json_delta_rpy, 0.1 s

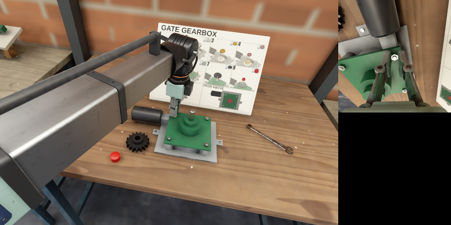R 794 111 64, 0 0 -100, 94 33 0, 12. Base. Camera 384 -172 512, 59 44 -68, 64 -76 6

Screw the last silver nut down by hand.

{"arm": {"rotation": {"roll": 0.0, "pitch": 0.0, "yaw": -12.2}, "grip": 0.00}}
